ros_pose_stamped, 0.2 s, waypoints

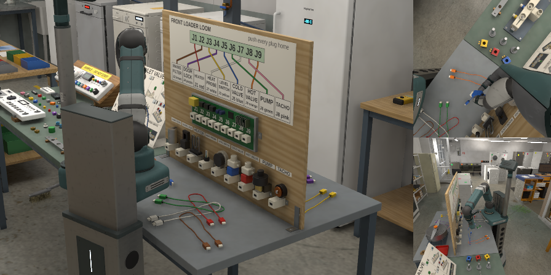R 379 282 283, -40 -71 -58, 12 58 -80, 4, tips 16 35 124, 15 62 125, 7 45 63. Base. Camera -1349 -1437 995, 74 59 -33, 62 -78 -1
pose: {position: {x: 0.3789, y: 0.2817, z: 0.2834}, orientation: {x: -0.147, y: -0.877, z: 0.431, w: 0.154}}
gripper: {position: 0.0038}
thumb: {thumb_x: 0.0157, thumb_y: 0.0347, thumb_z: 0.1240}
index: {index_x: 0.0153, index_y: 0.0621, index_z: 0.1250}
middle: {middle_x: 0.0065, middle_y: 0.0449, middle_z: 0.0629}
base: {forward: 0.0000, left: 0.0000, turn_left: 0.000}

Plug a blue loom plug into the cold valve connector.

pose: {position: {x: 0.3876, y: 0.2978, z: 0.3057}, orientation: {x: -0.263, y: -0.876, z: 0.379, w: 0.142}}
gripper: {position: 0.0000}
thumb: {thumb_x: 0.0176, thumb_y: 0.0509, thumb_z: 0.1182}
index: {index_x: 0.0181, index_y: 0.0452, index_z: 0.1191}
middle: {middle_x: 0.0065, middle_y: 0.0449, middle_z: 0.0628}
base: {forward: -0.0002, left: 0.0000, turn_left: 0.000}
